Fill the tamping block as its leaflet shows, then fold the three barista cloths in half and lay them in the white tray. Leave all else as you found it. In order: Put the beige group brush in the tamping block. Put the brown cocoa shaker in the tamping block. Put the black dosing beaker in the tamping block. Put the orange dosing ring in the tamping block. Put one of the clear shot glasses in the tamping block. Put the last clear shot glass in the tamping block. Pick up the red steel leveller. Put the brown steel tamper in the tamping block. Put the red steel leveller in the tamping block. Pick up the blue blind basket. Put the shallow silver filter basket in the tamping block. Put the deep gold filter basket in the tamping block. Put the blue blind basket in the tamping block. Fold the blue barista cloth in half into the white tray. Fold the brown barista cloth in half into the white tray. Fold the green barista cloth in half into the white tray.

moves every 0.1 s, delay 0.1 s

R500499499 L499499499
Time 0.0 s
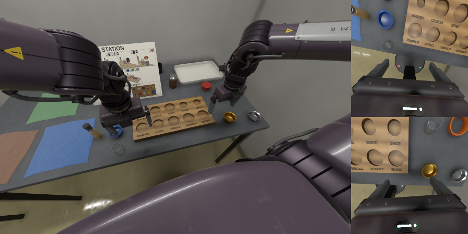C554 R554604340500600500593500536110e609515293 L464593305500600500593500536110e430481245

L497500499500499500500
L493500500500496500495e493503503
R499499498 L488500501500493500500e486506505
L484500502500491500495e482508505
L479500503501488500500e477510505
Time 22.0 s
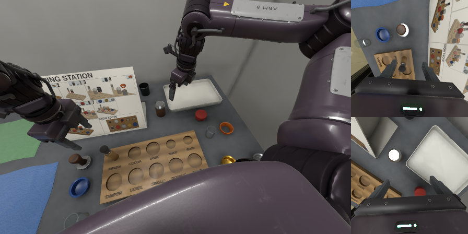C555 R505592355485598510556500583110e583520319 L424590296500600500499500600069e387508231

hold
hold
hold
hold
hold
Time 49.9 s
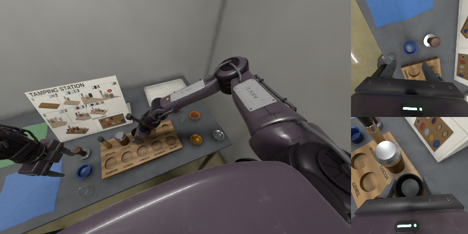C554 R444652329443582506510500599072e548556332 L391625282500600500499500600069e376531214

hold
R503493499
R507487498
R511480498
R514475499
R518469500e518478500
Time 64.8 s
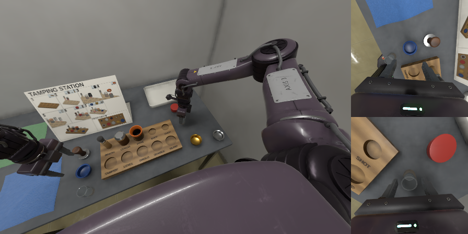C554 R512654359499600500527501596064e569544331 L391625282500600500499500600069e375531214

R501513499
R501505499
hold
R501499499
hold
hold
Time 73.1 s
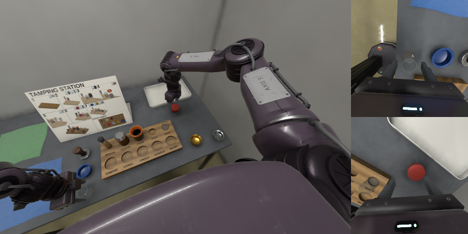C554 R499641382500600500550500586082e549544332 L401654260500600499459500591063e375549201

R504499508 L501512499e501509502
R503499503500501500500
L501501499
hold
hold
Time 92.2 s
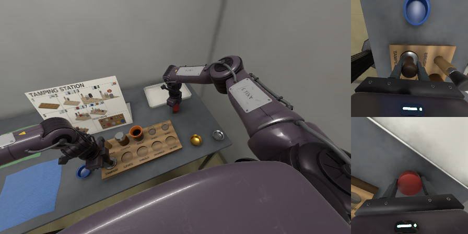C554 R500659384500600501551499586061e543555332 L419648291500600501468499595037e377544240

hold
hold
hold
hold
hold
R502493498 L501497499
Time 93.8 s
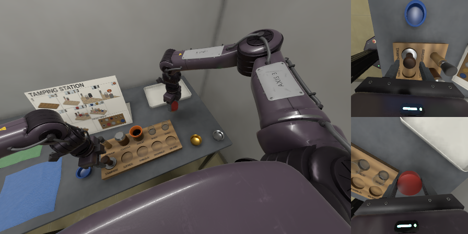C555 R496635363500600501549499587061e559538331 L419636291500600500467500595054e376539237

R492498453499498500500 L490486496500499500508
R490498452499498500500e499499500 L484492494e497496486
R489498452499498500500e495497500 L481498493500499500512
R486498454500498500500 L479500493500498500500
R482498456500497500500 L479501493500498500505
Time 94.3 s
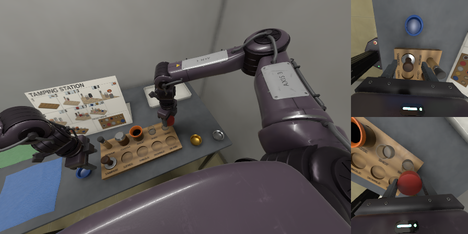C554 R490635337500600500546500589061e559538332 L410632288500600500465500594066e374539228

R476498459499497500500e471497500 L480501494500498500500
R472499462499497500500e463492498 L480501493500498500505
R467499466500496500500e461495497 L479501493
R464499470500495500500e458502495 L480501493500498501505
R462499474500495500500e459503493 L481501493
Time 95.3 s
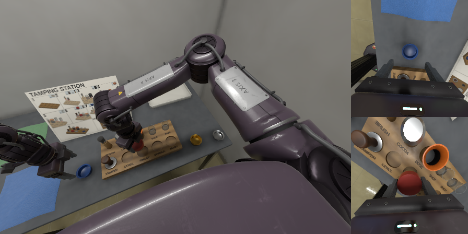C554 R450635305501600499532500595061e517539322 L389638283500600499459500591086e374543216

R469503482500497501500 L497513498
R477506486500497501500e473504481 L500512499
R487512492 L502510499
R495517497 L502509499
R500521499 L502508500
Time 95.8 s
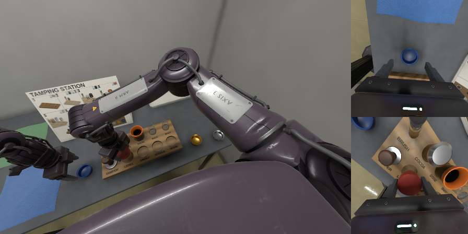C554 R439642299500600499528501596061e506544315 L388645282500600499459500591086e374545217

R501520499 L502505500
R501516499 L501503499
R501510499 L501502499e499506499
R501504499 L502501499e500505501
hold
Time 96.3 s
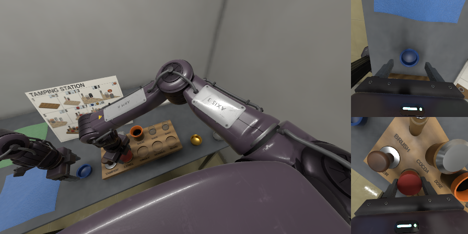C554 R438650299500600499528501596061e504548314 L388647282500600499459500591086e374546217

L501498500
hold
hold
hold
R502503500
R502507500
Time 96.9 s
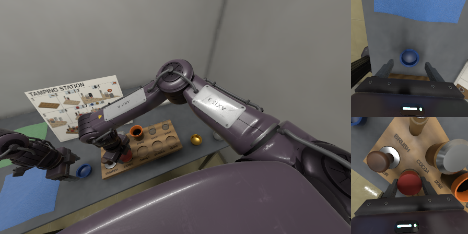C554 R438650299500600499528501596061e504549314 L387646282499600499459500591086e374546217

R502507500
R502506500
R502503499
hold
R501499499
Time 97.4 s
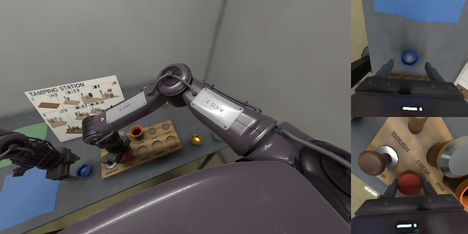C554 R439653299500600500528500596061e504551314 L387646282499600499459500591086e374546217

hold
R501500499500500500512
hold
hold
hold
hold
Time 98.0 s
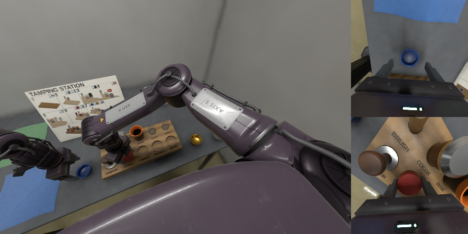C554 R438653299500600500528500596069e503551314 L387646282499600499459500591086e374546217

hold
hold
hold
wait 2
R502499501
hold
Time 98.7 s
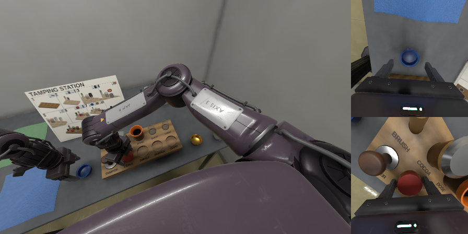C554 R439654299500600500528500596073e504551314 L387646282499600499459500591086e374546217

hold
hold
R501493499
R501485499e499490500 L502500499
R502476499e501484500 L502501499
R503470499e504482503 L501501500
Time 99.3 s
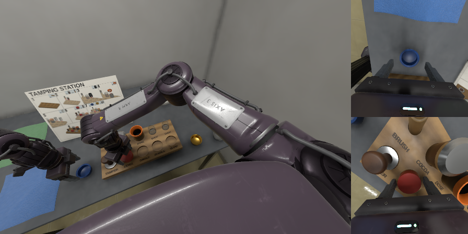C554 R439650299500600500528500596073e504547314 L388647282499600499459500591086e374546218

R510466501500501500500e510482507 L501501500
R519466504500502500500e518482512 L501501499
R532479509500503500500e527486517 L501502499
R544493512500504500503 L501502499
R549500513500504500500 L502502500
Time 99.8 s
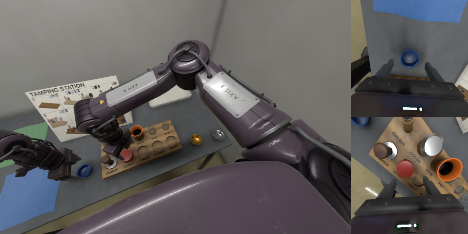C554 R449635302500600500531500595073e518538323 L388649282500600499459500591086e374546218

R548501513500504500505 L502502500
R548501513500504499500e539498514 L501502499
R548501512500504499506e540497511 L500503499
R548500512500504500500e545496509 L500503499
R548500513500504500500e546497506 L501503499
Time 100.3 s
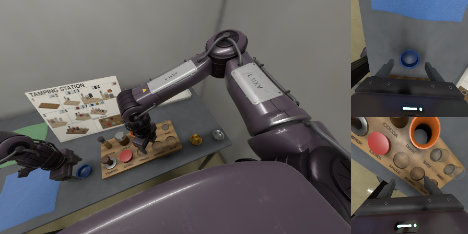C554 R475636310500600500539500592079e543537331 L387651282499600499459500591086e373547219

R548501514500504499500e545500503 L502504499
R548501513500504499503e547499500 L502504500
R548500513500504500500e547498495 L501504500
R548501513500505500500e550500492 L501504499
R548502512500505500500e549502488 L501504498
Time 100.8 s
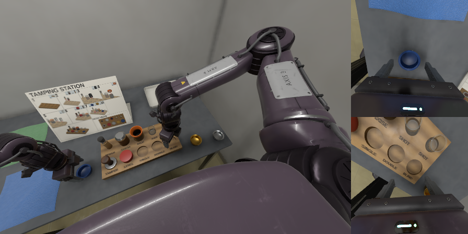C554 R501636318500600500546500589082e571537330 L387653282499600499459500591086e373547220

R548501512500504500500e546502484 L501504499
R548502512500504499500e547504481 L501504499
R548503511500505499503e544506478 L501503500
R548504510500505500500e545507473 L501503500
R548505510500505500500 L500503499
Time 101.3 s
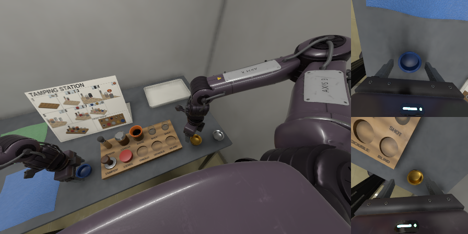C554 R528638324500600500554500584082e598539317 L387656282499600499459500591086e373548221

R549506509500505499500 L501503499
R548506509500506499500 L501503499
R547506509500506500500 L500502499e499504501
R545507508501505500500 L500502499e499505500
R539510506501504499500 L500502499e500504500
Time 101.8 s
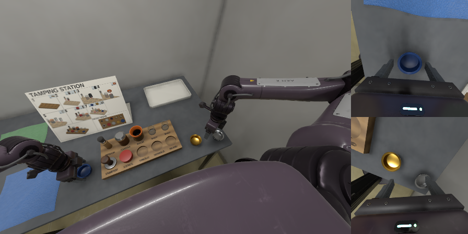C554 R554641330499600500562501578085e617547297 L387658282499600499459500591086e373549221

R530514505500504499500e506506490 L500502499e500505501
R518519504e503503495
R509523502 L499502500
R504525499
R501523499 L501501499
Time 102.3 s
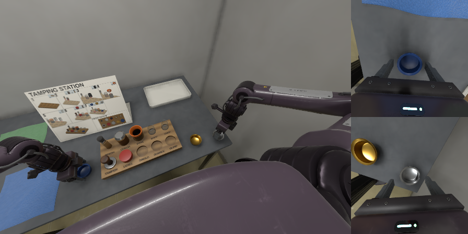C554 R566651333500600500566500575085e618549294 L387658282499600499459500591086e373550221

R500519499
R500513498
Re500504500
R500500499
hold
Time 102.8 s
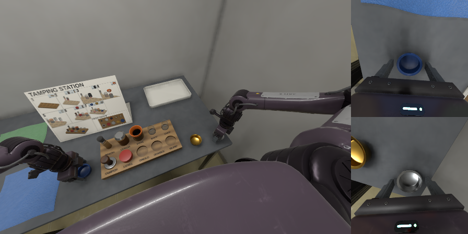C554 R566659332500600500566500575085e617551296 L387659282499600499459500591086e373551221

hold
hold
hold
R499500499 L499500499
L499501499
hold
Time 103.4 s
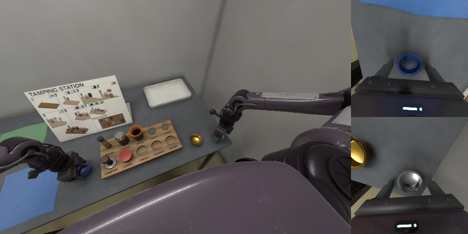C554 R565659332500600500566500575085e617551296 L386659282499600499459500591086e373551221

hold
L500499499
R500499499
R500499499500500500497 L500499499500500500497
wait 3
R500500499500500500497 L500499499500500500497
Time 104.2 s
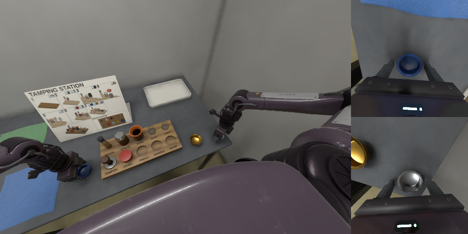C554 R565659332500600500566500575082e617551296 L386659282499600499459500591083e373551221

hold
R500499499500500500497 L500500499501500500497
hold
R500499499501500500497 L501500499500500500497
hold
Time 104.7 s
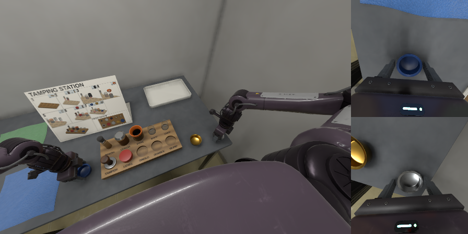C554 R565659332500600500566499575073e617551297 L387659282499600500459500591074e373551221

R501500499500500501497 L500499499500500500497
L500499499
R500499499500500500497 L500499499500500500497
hold
R500499500500500500497 L500500499500500500497
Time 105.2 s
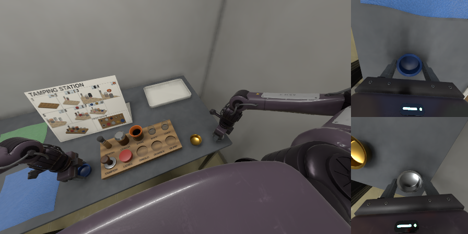C554 R565659332500600500566500575067e617551296 L386659282499600499459500591068e373551221

hold
R500500499500500500497 L500500499500500500497
hold
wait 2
R500493499
R500486499
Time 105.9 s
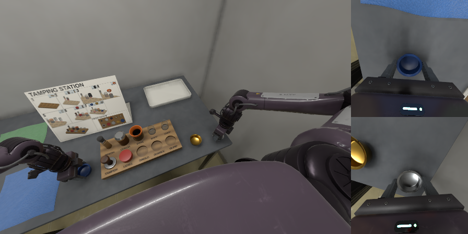C554 R565657332500600500566500575065e617551296 L386659282499600499459500591066e373551221

R500477499
R498471498
R488468497500499500500
R476470494500497500500
R464481491500496499500
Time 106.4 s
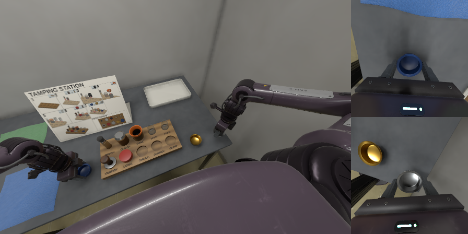C554 R560643331500600500564500577065e618549294 L386659282499600499459500591066e372551221

R456493489500495499500
R454499488500494500500
R453499488500494501500
R453499488500495500500
R453500488499495500500
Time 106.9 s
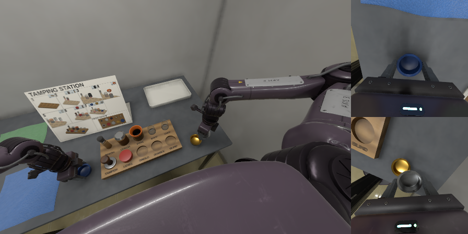C554 R534641325501600501556499583065e601546315 L386659282500600499459500591066e373551221

R453499488500494501500e454495532
R453499488500494501500
R454499489500495500500
R454500488500495500500
R453499488500494501500e450500515
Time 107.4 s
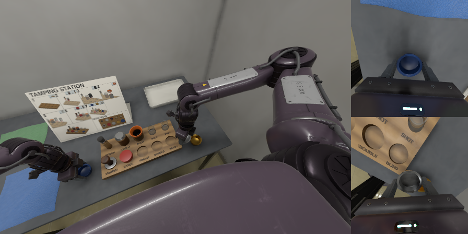C554 R508642319501600500547500588065e575547329 L387660282500600499459500591066e373551221

R453499488500494501500e447490511
R454499489500495500500e447490507
R454499489500495500500e448499502
R454499488500495500500e451504499
R455499488500495501500e453503495
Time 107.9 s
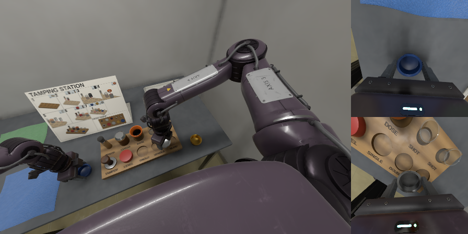C554 R481642313501600500537500593065e546545332 L387660282500600499459500591066e373551221

R456500488500494501500e453495491 L501499500500500500497
R457500489500494501500e453491487
R462500491500495501500e461496487
R471503493500496500500 L502499499
R483511495
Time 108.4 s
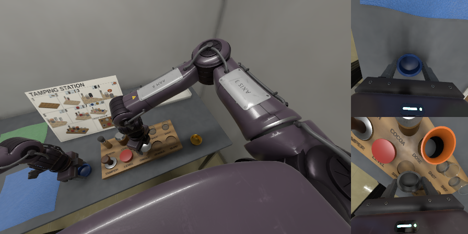C554 R460643307501600500528500596065e524543326 L387660282500600499459500591066e374551221

R493518498
R499517499
R501511499501500501500
R501505499
hold
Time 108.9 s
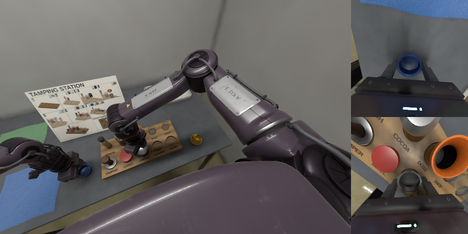C554 R457650307501600500528500596065e520547325 L387660282500600499459500591066e373551221

hold
hold
hold
R502500500
R503500500
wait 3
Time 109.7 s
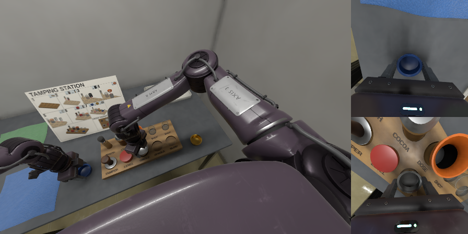C554 R458650307500600500528500596065e521548325 L387660282500600499459500591066e373551221

R501503499
R502508499
R502509499
R502508499
hold
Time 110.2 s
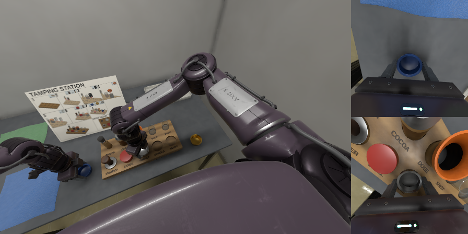C554 R458654307500600500528500596065e520550325 L387660282500600499459500591066e373551221

hold
hold
R501500499500500500512
hold
hold
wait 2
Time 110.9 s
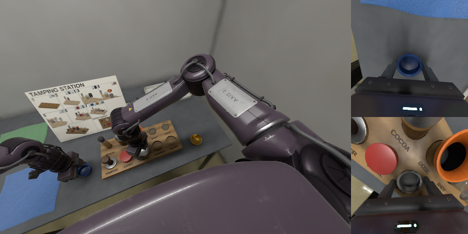C554 R458655307501600500528500596077e520550325 L387660282500600499459500591066e373551221

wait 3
R501492500
R502485500
R503477500e502485500
R506473500e506482502
R520478504500501500500e520486508
